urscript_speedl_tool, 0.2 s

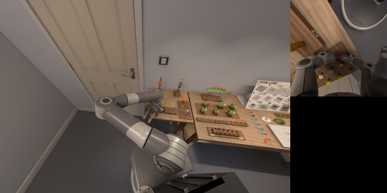R 97 857 494, 0 100 0, -70 0 -71, 10, tips 0 -19 158, 30 124 158, 0 15 160, -30 124 157. Camera 869, 0 77 64, 100 0 0

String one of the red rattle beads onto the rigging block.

speedl(in_tool([0.000, 0.001, -0.011, 0.00, 0.00, 0.00]), a=5)
rq_move(255)
set_thumb([0.000, 0.009, -0.001])
set_index([0.000, -0.020, 0.019])
set_middle([0.000, -0.010, 0.002])
set_ring([0.000, -0.010, 0.005])
